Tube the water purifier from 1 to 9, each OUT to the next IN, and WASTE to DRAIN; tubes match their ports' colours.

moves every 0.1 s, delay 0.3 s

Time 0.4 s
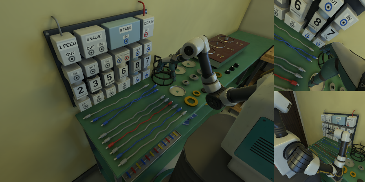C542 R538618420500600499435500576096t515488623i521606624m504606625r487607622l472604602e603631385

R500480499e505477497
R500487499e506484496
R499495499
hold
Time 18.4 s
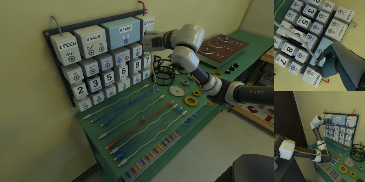C542 R508570402496541591401513490004t516533624i516559625m507545563r490543556l478542551e585603363

R445524469482481509500i504478490
R446522464483484511500
R447520460485487512500i502477490
R449518459487491512500
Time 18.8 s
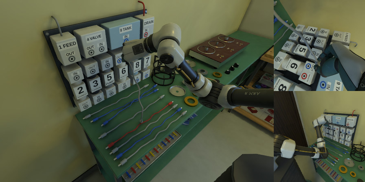C542 R481584392464564568412501453003t516534624i516558625m507545563r490543556l478542551e573604357

R450516459490493512500
R453513463492496510500
R458509476494497508500
R465505491497499505500
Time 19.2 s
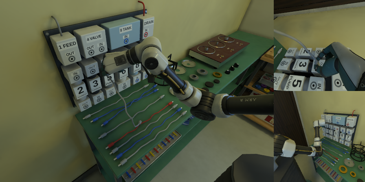C542 R459592375444568547422477441003t516534624i520558625m507545563r490543556l478542551e562609343

R475501506499500503500t505523491i501477489
R484499512
R493498510
Rt502517494i503485494
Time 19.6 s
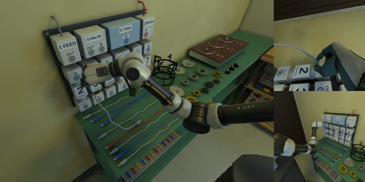C542 R442595367437566540427466441003t516534624i519558625m507545563r490543556l478542551e552607334

Rt500510497i501492498m500500499
Ri501492497
hold
Rt500510497
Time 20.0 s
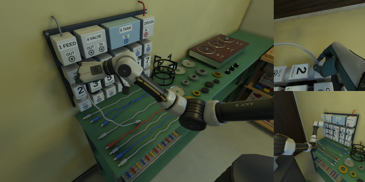C542 R439595371436566540427465441003t518533624i516558625m507545563r490543556l478542551e551605336

hold
R502499498
hold
hold
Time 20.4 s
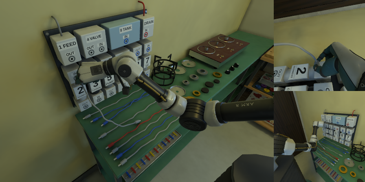C542 R439595370436566540427465441004t518533624i516559625m507545562r490543556l478542551e551605336

hold
R499497501499496499500
R497496503499493498500t499510497m500500501
R496495504499494499500t499511496i502489496
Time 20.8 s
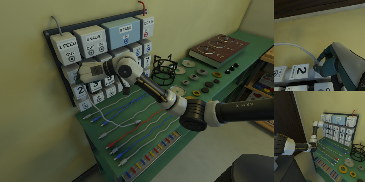C542 R440596370436565540427465441004t518533624i516559625m507545562r490543556l478542551e551605336

R497497504t499510497i502490497
R497498504
R497498503
R498498501i501490497
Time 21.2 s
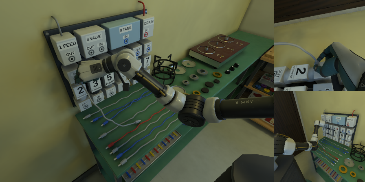C542 R438595372435567535431466437004t517533624i516559625m507545563r490543556l478542551e550602339

hold
hold
hold
hold
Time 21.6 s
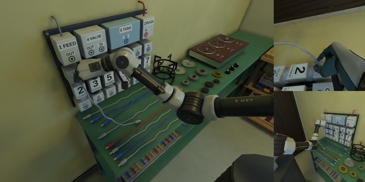C542 R437595373435567535431466436004t517533624i516559625m507545563r490543556l478542551e548600339

Rt500512496i502489496
Rt500514495i502487495
R500498500t500519493i503482493
R499497502t500516494i503485494
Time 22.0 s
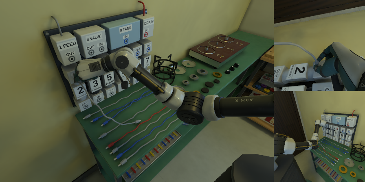C542 R437595373435567535431466436004t517533624i516559625m507545563r490543556l478542551e548600339

R497497504t500518494i503482493
R496497506t500522491i504478490
R496497507t500526489i505475488
Rt500529487i506471486
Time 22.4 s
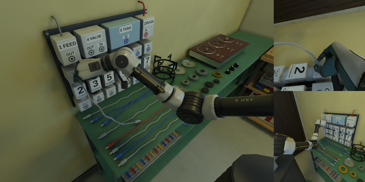C542 R436595374435567535431466436003t518534624i516559625m507545563r490543556l478542551e548599340

Rt499532485i506468483
R498499505t499534483i507466481
hold
hold
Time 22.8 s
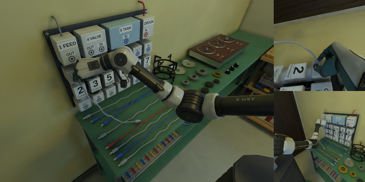C542 R436594374434567534431465436002t520535623i516558625m507545563r490543556l478542551e547598340

R499500506t498533483
R500501507
hold
hold
hold
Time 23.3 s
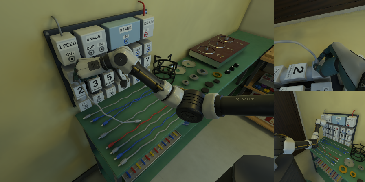C542 R436595374434567534431465436002t520535623i516559625m507545563r490543556l478542551e547598340

hold
hold
hold
R502500501t498525489i505472487
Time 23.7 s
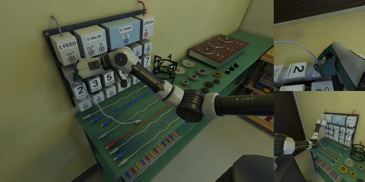C542 R436595375434567534432465436002t518535623i516559625m507545563r490543556l478542551e547598341

R504500498t499509497i501490497
R505500494500502500500t501499500i500501500
R506498491500503499500t502497500i500503500
R508497486500503499500t502497500i500504500
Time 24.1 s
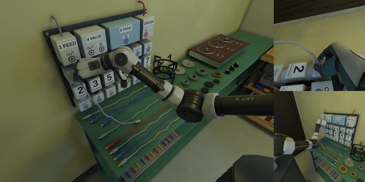C542 R436595375434567534431465436002t517535623i516559625m507545563r490543556l478542551e548599341

R508496484500503499500
R506497489t500498500m500500501r500500501l500500501
Rt499498501i500501500m500498504r500498504l500499504
Rt498498501m500497505r500499503l500499503
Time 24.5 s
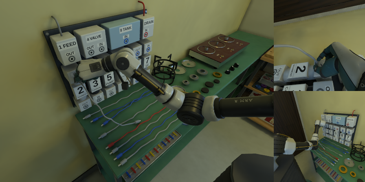C542 R438595372436568536429466439008t518531623i516563625m507545563r490543556l478542551e550603337

Rt498498501i500501500m499500505r500498506l501498505
Rt498499500i499501500m500500504l500500503
R501498498500500501500t499505500i500495500m500501506r500499506l501499505
R502500499t499505500i500495500m500500505
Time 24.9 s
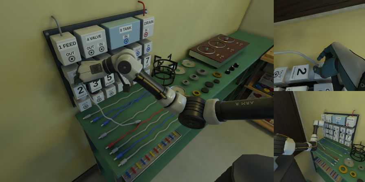C542 R439595370437568537428466439010t517529624i516564625m507543566r490541559l478541554e550603337

R502501500i500494500
Rt500504500i501495500
R500499500t500504500i501495500
Rt500504500i501494500
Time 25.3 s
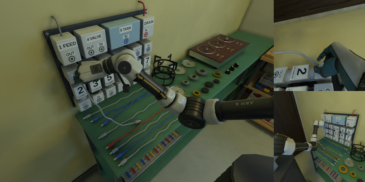C542 R439596370436568537428466440005t515532624i516561626m507543573r490540566l479539559e550604337

R499498500t500504500i500494500
R498497502t499505500i500494499
R496497505t500506499i501493498
R495496507t500504499i501496499
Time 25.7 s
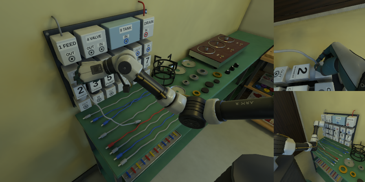C542 R439596371436568537428466439000t515536624i516556626m506543574r490540566l479539560e550604337

R494495510t500510497i502489497m500500499r500500499l500500499
R493495513m500500498r500500498l500500498
R492496514t498510497
R492497515
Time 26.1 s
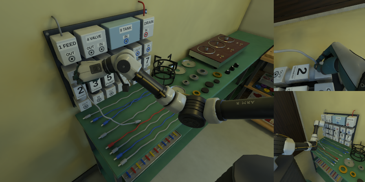C542 R438596371436568536428465439000t517537625i517554626m506543574r490540566l479539560e549602338

R492498515m500500499r500501499
hold
hold
hold
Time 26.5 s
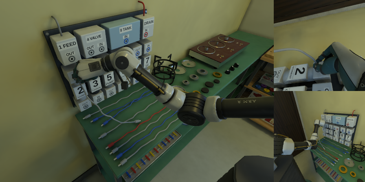C542 R437594372436569535429465439000t521537625i517554627m506543572r490540564l478539558e548600339

R496501506t493509497l500500499
R499501502501502501500t493505498i500494498l501500500
R501502499t493497499i499504499m500500502r500500502l501500501
R502501496t492492500i498510499m500500503l500500502
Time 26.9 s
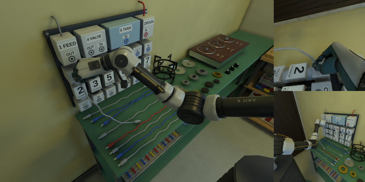C542 R437594373436569535429465439000t523537625i517554626m506543571r490541563l478539558e547599339

R503499495t493491500i498510499l500500502
R505496493i499509499r500499501
R509488493t500497500i500504500
R512482492i500501500
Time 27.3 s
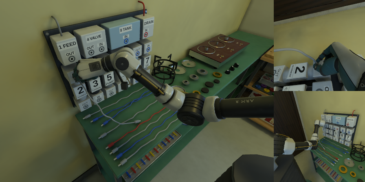C542 R437595373436568537428465440005t516532624i516560626m506543574r490541565l479539559e549602338

R514478493
R515479494
R519483496498504498500
R524491496495509496500
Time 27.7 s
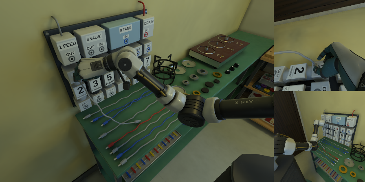C542 R440592371436568537428465440012t515528624i515566625m506544574r490540566l479539560e550603338

R527507498491517494500
R529522501488523492500
R532534503485528492500
R535539504484530492500
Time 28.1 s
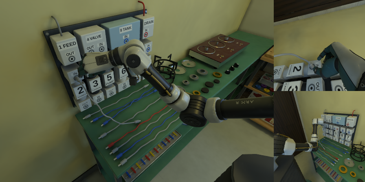C542 R448586370440570538424465445012t515528625i515566625m506544574r490540566l479539560e552605339

R537543504484532493500
R539543504484533493500
R540544502484533493500
R541543501485533493500
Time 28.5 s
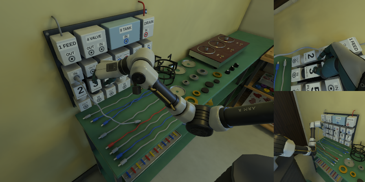C542 R463601372466585540406468489012t515528625i515566625m506544574r490540566l479539560e561615331

R541542500486534493500
R540541500487534493500
R539541499488535494500
R536542498490533494500
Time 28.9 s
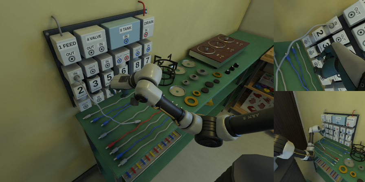C542 R480619373491595530410480538012t515528625i515566625m506544574r490540566l479539560e569622325

R529543497493528495500
R520544496495522496500
R509539495498513498500
R500530495
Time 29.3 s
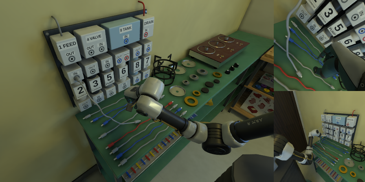C542 R494634373508599515432494573012t515528625i515566625m506544574r490540566l479539560e573625322

R498517496
hold
hold
hold
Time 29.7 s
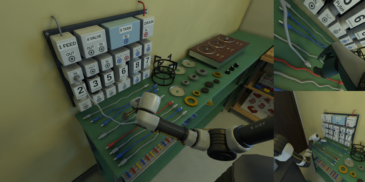C542 R499652372514599509449499586012t515528625i515566625m506544574r490540566l479539560e576627317

hold
hold
R500497500
hold
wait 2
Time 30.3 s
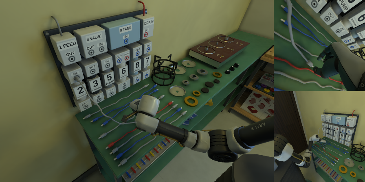C542 R499652371514599509449499586012t515528625i515566625m506544574r490540566l479539560e576627317

R498502498503499495500
R496505497506498489500
R495508495508497485500
R495509495509497484500
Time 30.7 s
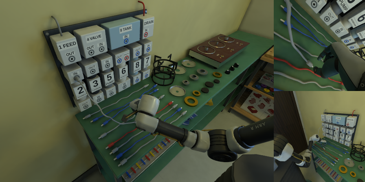C542 R499652372514599509449499586012t515528625i515566625m506544574r490540566l479539560e576627317

R494511495508497485500
R495512495507497488500
R496513496504498493500
R497511497
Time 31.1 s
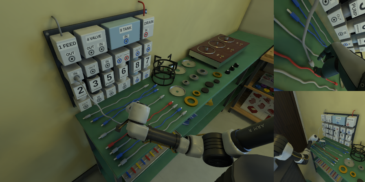C542 R497656371533592521445500584012t515528625i515566625m506544574r490540566l479539560e569625312

R499507498501500500500
hold
hold
hold
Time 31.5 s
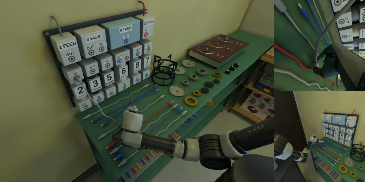C542 R496661370541587527444501583012t515528625i515566625m506544574r490540566l479539560e565624309

Rt500506500i500495500
R501497499
Rt500506500
Rt500505500i501495500
Rt500501500i500498500
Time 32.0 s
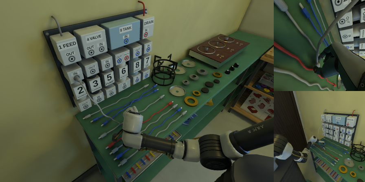C542 R496662370540587527444500583008t515530625i515564625m506543574r490540566l479539560e565624309

Rt500506498i501493498m500500499r500500499l500500499
Rt501512496i502489496m500500497r500500497l500500497
Rt501515495i502487495l501500497
Rm500500497r500500497
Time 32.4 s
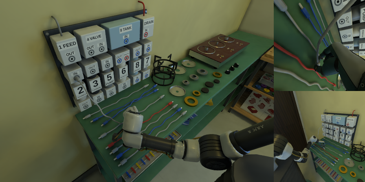C542 R496661370540587527444500583005t515533625i515561626m506543574r490540566l479539560e565624309

Rt501515495i502486495m500500497r500500497l501501497
Rm500500497
Rm500500497r500500497l500500498
Rt502514495m500500497r500500497l500500498
R500497499
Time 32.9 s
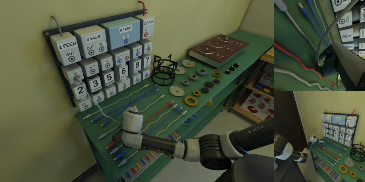C542 R496661370540587527444500583002t515535624i516560625m507544569r490540561l479540555e565624309

R500488499m500500497r500501498l500501498
R500476499
R498465499500498501500m500500497
R494459499500495502500m500501498r499501499l500501499
R485453499500486505500
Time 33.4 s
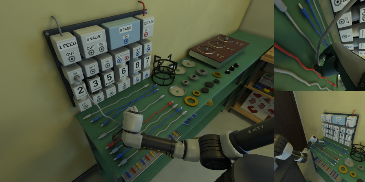C542 R496659370540587527444500583002t515535624i516560625m507544566r490540558l479540552e565624309

R476449499501477507500
R471449499504472509500m500500499r500502499
R469449498506470511500
R468448498507469512500
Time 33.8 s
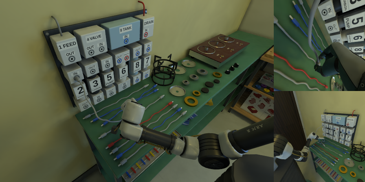C542 R493645370535589530436499577003t515534624i516560625m507545563r490541557l478541551e563623310

R467446498508469512500
R467447497509470511500
R467447495510470511500
R469446494511471512500
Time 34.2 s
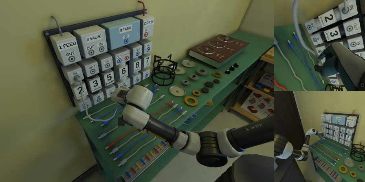C542 R477622370502589547410481539003t515534624i516560625m507545562r490543556l478542551e561621313

R470446492512471512500
R472448490512471513500
R473448489512471513500
R475452491512473513500
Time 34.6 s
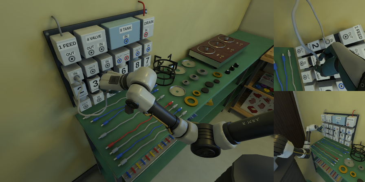C542 R464603369472581552406466502003t515534624i516560625m507545562r490543556l478542551e558618319

R477457496511477512500
R478470506508484509500
R479481514504490506500
R483491517
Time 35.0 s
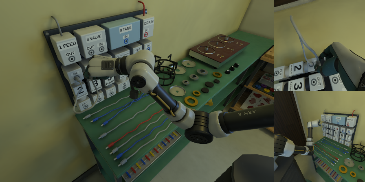C542 R450580364436561546424453456003t515534624i516560625m507545562r490543556l478542551e554610332

R488496515
R494498508
hold
R501497498501500501500t503514496
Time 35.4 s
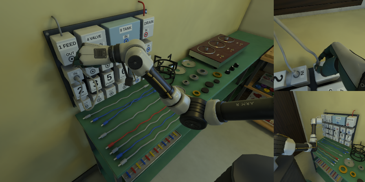C542 R441573370426554540433450445003t515535624i516560625m507545562r490543556l478542551e550603338

hold
hold
hold
R499499500501501501500
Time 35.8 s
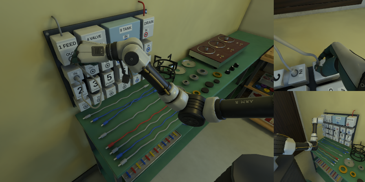C542 R440573371426554540433450445003t515534624i516560625m507545562r490543556l478542551e550603339

R498499501502502501500
R497499502502502501500
R497497503
R496498504t504515495
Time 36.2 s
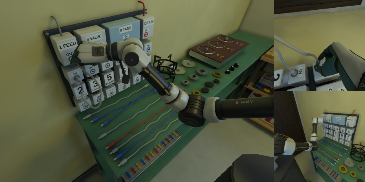C542 R440573372426553542433450444003t515534624i516560625m507545562r490543556l478542551e550603338

R497498504
R498498502
hold
R500498499
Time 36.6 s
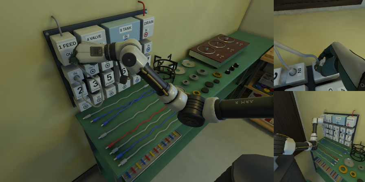C542 R438573373426552543433450445003t516534624i516560625m507545562r490543556l478542551e549602338

hold
hold
R499498502t502522492i504479492m500500501
R497498504t502529488i505473488
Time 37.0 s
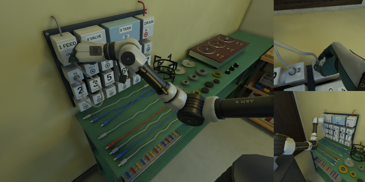C542 R438573374426552543433450445003t517534624i516560625m507545562r490543556l478542551e549601338

R496498506t502529487i504473487
R496498506i503473487
Rm500500499
R497499504
